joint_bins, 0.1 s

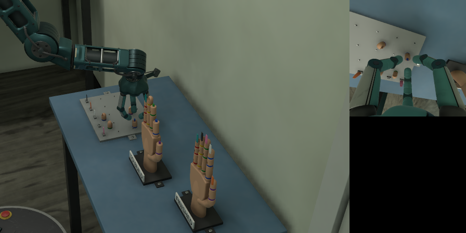R joints -23 23 59 41 -83 82, 445 235 63, 3 2 -100, 42 -91 0, 27, tips 0 -22 152, 19 11 152, -19 11 152. Torso joints 811. Base. Camera 905 -1133 1088, -19 79 -58, 96 27 5

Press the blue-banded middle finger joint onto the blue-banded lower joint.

128 129 125 128 129 128 47 128 128 128 128 128 128 128 128 128 128 128 128 128
